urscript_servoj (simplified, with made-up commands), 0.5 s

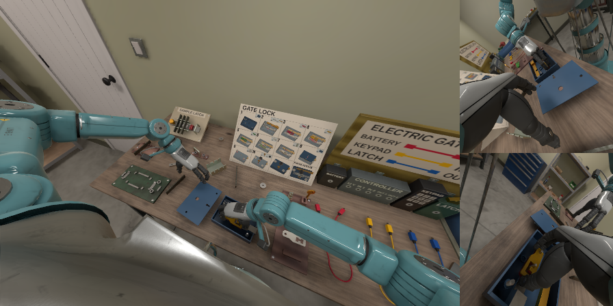R joints 50 12 -90 95 54 -48 -10, 281 107 25, -1 1 -100, -4 100 1, 68, tips 15 7 124, 21 85 126, 4 94 125. L joints 73 76 -102 102 121 -47 -82, 346 328 91, 0 0 -100, -8 100 0, 96, tips 16 13 123, 22 -106 124, 4 -107 126. Torso joints 425. Base. Camera 104 35 619, 59 30 -75, 45 -89 0
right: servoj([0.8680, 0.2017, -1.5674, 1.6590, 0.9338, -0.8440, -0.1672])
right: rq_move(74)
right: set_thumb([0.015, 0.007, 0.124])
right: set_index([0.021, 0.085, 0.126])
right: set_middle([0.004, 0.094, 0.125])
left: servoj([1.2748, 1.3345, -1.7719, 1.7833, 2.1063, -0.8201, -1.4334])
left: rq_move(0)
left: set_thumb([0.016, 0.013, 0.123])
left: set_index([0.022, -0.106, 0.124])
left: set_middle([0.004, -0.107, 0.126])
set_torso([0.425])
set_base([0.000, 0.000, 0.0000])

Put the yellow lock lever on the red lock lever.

right: rq_move(61)
right: set_thumb([0.015, 0.004, 0.124])
right: set_index([0.021, 0.088, 0.126])
right: set_middle([0.004, 0.097, 0.126])
left: set_index([0.021, -0.105, 0.124])
set_base([0.000, 0.000, -0.0002])
